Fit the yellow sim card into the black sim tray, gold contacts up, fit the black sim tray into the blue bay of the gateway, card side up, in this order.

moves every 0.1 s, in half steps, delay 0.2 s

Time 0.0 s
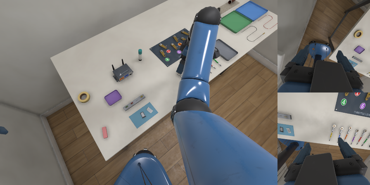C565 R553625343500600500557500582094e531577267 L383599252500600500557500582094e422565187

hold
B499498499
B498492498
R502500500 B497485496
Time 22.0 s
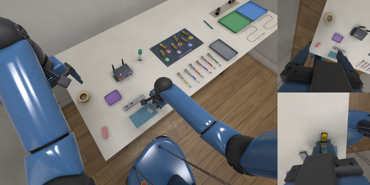C565 R522670308499600500558500419023e568592245 L434599297500600500565500576094e466565228

R500500500
R500500500500500500514
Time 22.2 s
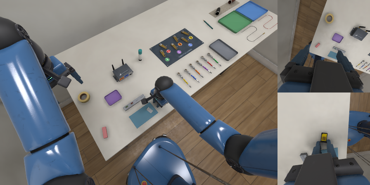C565 R523671309499600500558500419023e568592246 L434599297500600500565500576094e466565228

hold
hold
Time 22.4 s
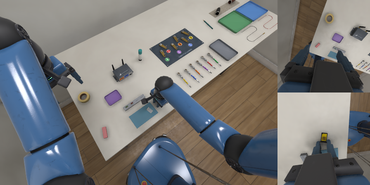C565 R523671309500600500558500419023e568592246 L434599297500600500565500576094e466565228

hold
hold
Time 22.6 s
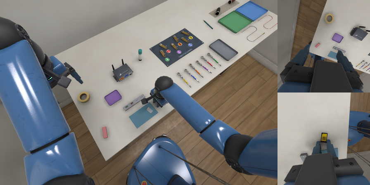C565 R523671309500600500558500419023e568592246 L434599297500600500565500576094e466565228

hold
hold
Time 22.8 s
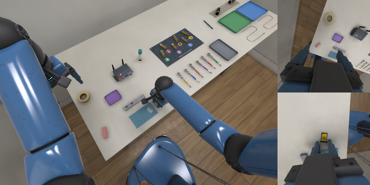C565 R523671309500600500558500419036e568592246 L434599297500600500565500576094e466565228

R500500500500504500500
R500500500500508500500
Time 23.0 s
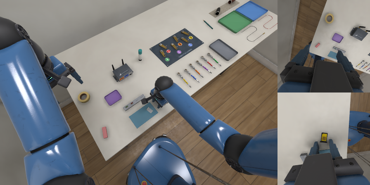C565 R523671309500600500558500419037e568592246 L434599297500600500565500576094e466565228

R500498500500514500500
R498498500502520500500
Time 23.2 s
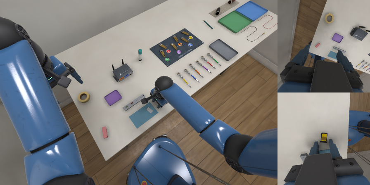C565 R523671309500600500557500418037e568592246 L434599297500600500565500576094e466565228

R498498500502524500500
R498498500500524500500
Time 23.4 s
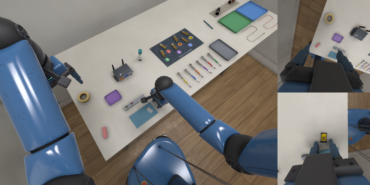C565 R523671309500600500551500414037e568592246 L434599297500600500565500576094e466565228

R498498500500522500500
R498498502500518500500
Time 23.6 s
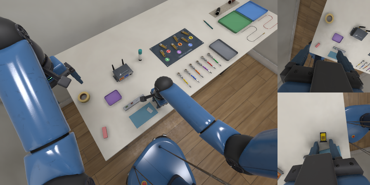C565 R522671309500600501543501410037e568592246 L434599297500600500565500576094e466565228

R500500502500512500500
R500500500500506500500
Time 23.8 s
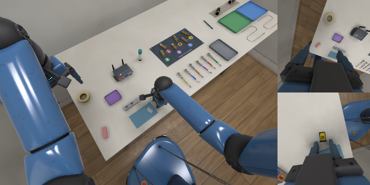C565 R522671309500600501536501407037e568592246 L434599297500600500565500576094e466565228

hold
hold
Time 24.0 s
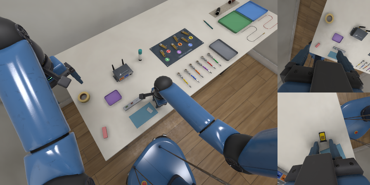C565 R522671309500600501532501405037e568592246 L434599297500600500565500576094e466565228

hold
R500500500500500500492
R500502500
hold
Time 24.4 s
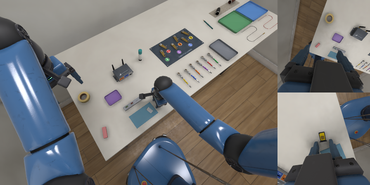C565 R522671309500600501532501405037e568592246 L434599297500600500565500576094e466565228

R500502500
hold
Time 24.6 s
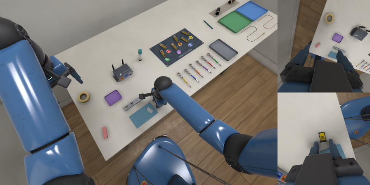C565 R522671309500600501532501405037e567592246 L434599297500600500565500576094e466565228

hold
R500500500500498500491
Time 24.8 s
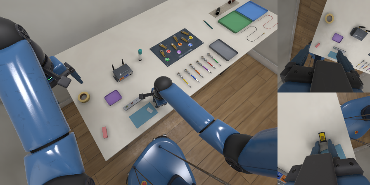C565 R522671309500600501532501405029e567592246 L434599297500600500565500576094e466565228

hold
hold
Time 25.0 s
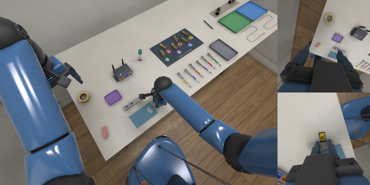C565 R522671309500600501532501405024e567592246 L434599297500600500565500576094e466565228

hold
R500500500500500502496
hold
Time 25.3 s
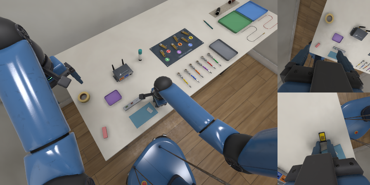C565 R522671309500600501533501405023e567592246 L434599297500600500565500576094e466565228

hold
R498494500
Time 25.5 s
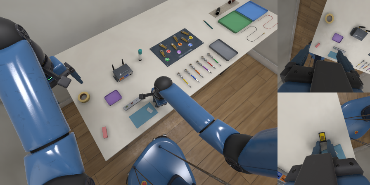C565 R522671309499600501533501405023e567592246 L434599297500600500565500576094e466565228

R498486502500496500500
R496472504500492500500
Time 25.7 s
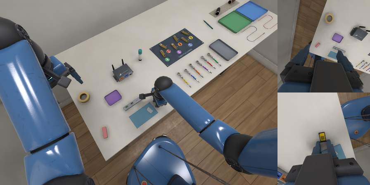C565 R522671309499600501533501405023e567592246 L434599297500600500565500576094e466565228

R492462505500490498500
R487456507500484498500
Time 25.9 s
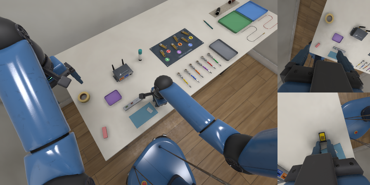C565 R522669310499600501535501406023e568592246 L434599297500600500565500576094e466565228

R485458511498480500500
R483472513498478500500
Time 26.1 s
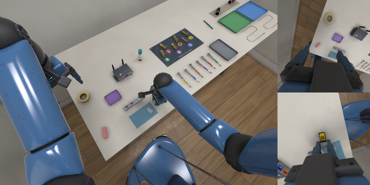C565 R520664310500600501539501408023e567592246 L434599297500600500565500576094e466565228

R483486513500478500500
R483496513500478500500
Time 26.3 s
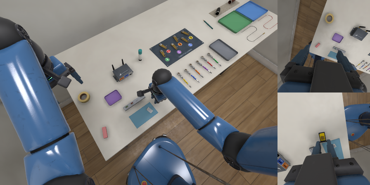C565 R519660312499600500546500411023e567592247 L434599297500600500565500576094e466565228

R483500513500478500500
R483500513500476500500
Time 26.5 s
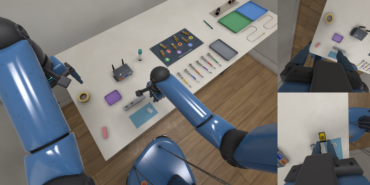C565 R516659314500600500556500417023e565592250 L434599297500600500565500576094e466565228

R483498513500476500500
R485500513500478500500
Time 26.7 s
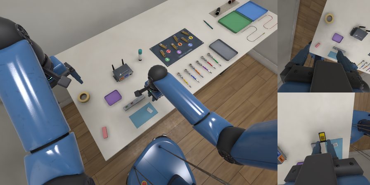C565 R515659315500600500561500421023e564592251 L434599297500600500565500576094e466565228

R485500513500478502500
R483498513500478502500
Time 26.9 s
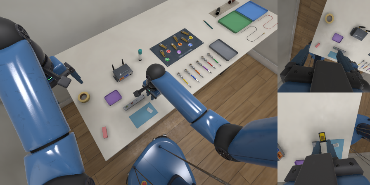C565 R513659316500600500568500427023e563592253 L434599297500600500565500576094e466565228

R483498513500478500500
R485500515500476500500
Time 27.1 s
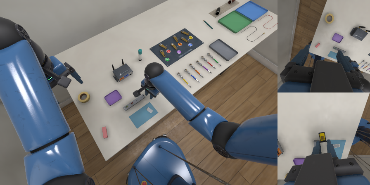C565 R511659317499600500574500433023e561592255 L434599297500600500565500576094e466565228

R485500513500476500500
R485498513502478500500
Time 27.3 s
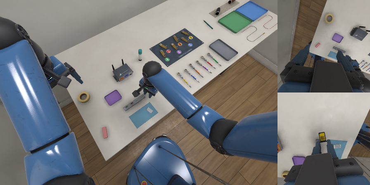C565 R509659319499600500580500440023e560592256 L434599297500600500565500576094e466565228

R485500513502478500500
R485500513500478500500
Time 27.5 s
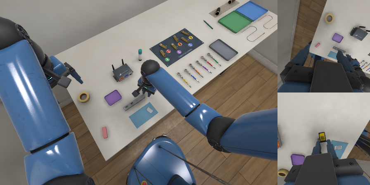C565 R508659321499600500585501447023e558592258 L434599297500600500565500576094e466565228

R485498515500478500500
R485498515500478500500
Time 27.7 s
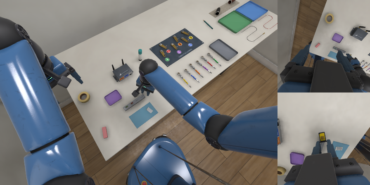C565 R506659322499600500589501455023e557591260 L434599297500600500565500576094e466565228

R485500513500478500500
R483500513500476500500
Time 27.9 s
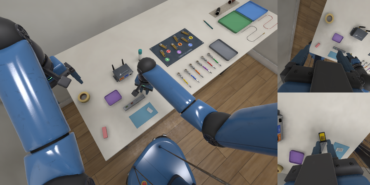C565 R504659324499600500593501463023e555591262 L434599297500600500565500576094e466565228

R485500515500476500500
R485498515500478500500
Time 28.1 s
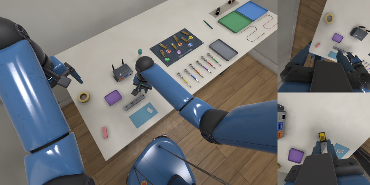C565 R502659326499600500596501474023e553590264 L434599297500600500565500576094e466565228

R485498513500478500500
R485498515500478500500
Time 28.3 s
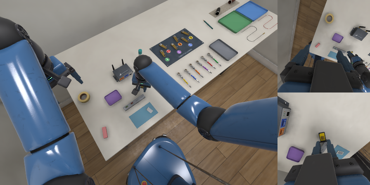C565 R501659327499600500598501480023e552590265 L434599297500600500565500576094e466565228

R485500515500478500500
R483498517500476500500
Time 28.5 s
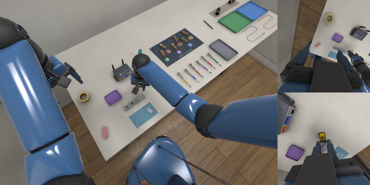C565 R499659329499600500599501489023e550590267 L434599297500600500565500576094e466565228

R485500515500476500500
R485502515500478500500
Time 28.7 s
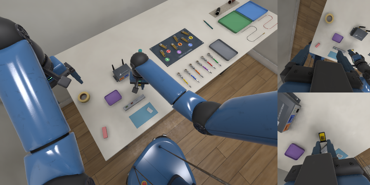C565 R497659330499600500600501498023e549589269 L434599297500600500565500576094e466565228

R485502515500478500500
R485504515500478500500
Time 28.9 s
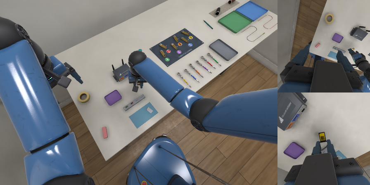C565 R495659332500600499600501507023e547588271 L434599297500600500565500576094e466565228

R485506515500478500500
R485508515502478500500
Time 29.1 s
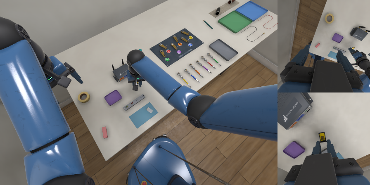C565 R494660334500600499599500515023e545587273 L434599297500600500565500576094e466565228

R485508515502476500500
R485508517500476500500
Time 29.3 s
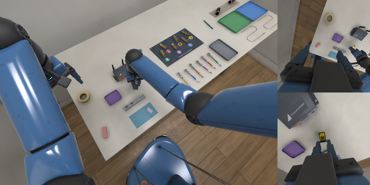C565 R492661336500600499597500524023e543586276 L434599297500600500565500576094e466565228

R485506517500478500500
R485506517500478502500
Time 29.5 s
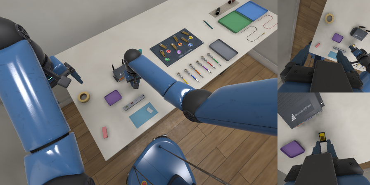C565 R490662337500600500594500533023e542585277 L434599297500600500565500576094e466565228

R485508515500478500500
R485506515500480500500
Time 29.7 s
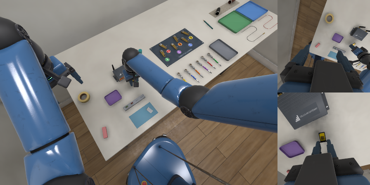C565 R488663339500600500591500541023e539584280 L434599297500600500565500576094e466565228

R487506513500482500500
R491504509500484500500
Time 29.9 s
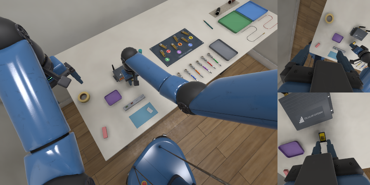C565 R487664341500600499587500548023e537582282 L434599297500600500565500576094e466565228

R491502507500488500500
R496502506500492500500
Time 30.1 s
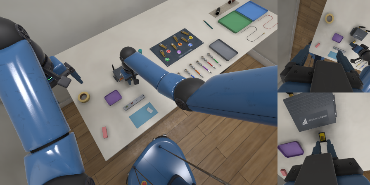C565 R485664342500600499584501554023e535581285 L434599297500600500565500576094e466565228

R498502504
hold
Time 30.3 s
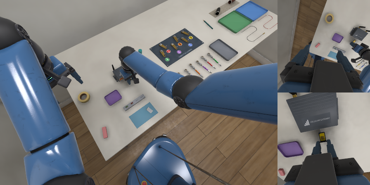C565 R485665343500600499582501558023e534580286 L434599297500600500565500576094e466565228

hold
hold
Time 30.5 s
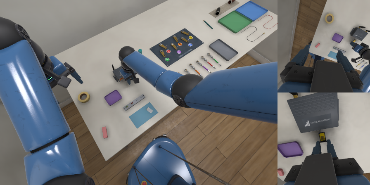C565 R485665344500600499581501558023e534579287 L434599297500600500565500576094e466565228

R498498502500498500500
R496498506
R495498510
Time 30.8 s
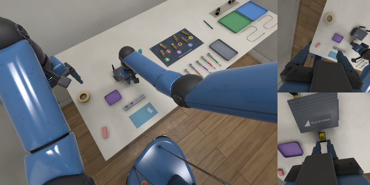C565 R484665344500600499581501559023e534579287 L434599297500600500565500576094e466565228

R497500508500498500500
R496498506
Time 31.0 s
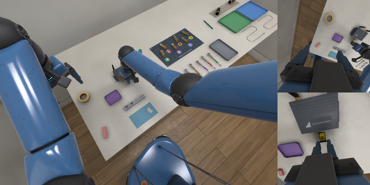C565 R484665344500600499581501559023e533579287 L434599297500600500565500576094e466565228

R496498504
R498500504
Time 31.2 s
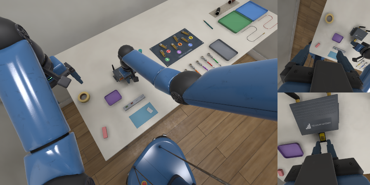C565 R483665345500600499580501560023e532578288 L434599297500600500565500576094e466565228

R498500504
R498500504
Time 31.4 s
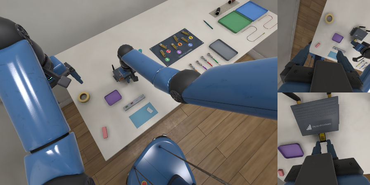C565 R483665346500600499580501560023e532577289 L434599297500600500565500576094e466565228

R496498506
R494498506
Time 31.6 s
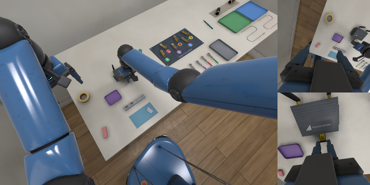C565 R483665346500600499580501560023e531577290 L434599297500600500565500576094e466565228

R493500508
R493500508
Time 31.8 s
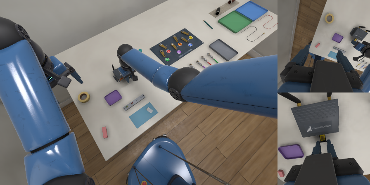C565 R482665347500600499580501560023e531576290 L434599297500600500565500576094e466565228

R493498508
R493498508
